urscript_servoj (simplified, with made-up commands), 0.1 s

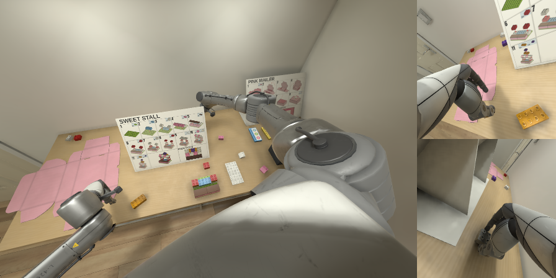R joints 49 43 -58 55 105 -50 -63, 716 -323 22, 0 0 -100, 44 90 -1, 21, tips 14 24 134, 17 77 136, 7 47 80, -11 44 71. L joints 21 49 -61 129 3 -87 85, 494 215 102, 0 0 -100, -98 -21 0, 22, tips 14 -24 134, 16 -78 136, 7 -46 80, -11 -43 71. Torso joints 824. Base. Head -33 52. Camera 119 -41 735, 51 -33 -79, -54 -84 0
right: servoj([0.8632, 0.7573, -1.0115, 0.9659, 1.8287, -0.8714, -1.0915])
right: rq_move(202)
right: set_thumb([0.014, 0.024, 0.134])
right: set_index([0.017, 0.077, 0.136])
right: set_middle([0.007, 0.047, 0.080])
right: set_ring([-0.011, 0.044, 0.071])
left: servoj([0.3631, 0.8561, -1.0608, 2.2431, 0.0581, -1.5220, 1.4890])
left: rq_move(202)
left: set_thumb([0.014, -0.024, 0.134])
left: set_index([0.016, -0.078, 0.136])
left: set_middle([0.007, -0.046, 0.080])
left: set_ring([-0.011, -0.043, 0.071])
set_torso([0.824])
set_base([0.000, 0.000, 0.0000])
set_head([-0.5688, 0.9125])

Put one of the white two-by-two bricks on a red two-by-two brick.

right: rq_move(215)
right: set_thumb([0.015, 0.026, 0.134])
right: set_index([0.017, 0.071, 0.136])
right: set_middle([0.006, 0.047, 0.080])
left: set_index([0.016, -0.077, 0.136])
left: set_middle([0.007, -0.047, 0.080])
left: set_ring([-0.011, -0.043, 0.070])
set_base([0.000, 0.000, 0.0002])
set_head([-0.5660, 0.9120])
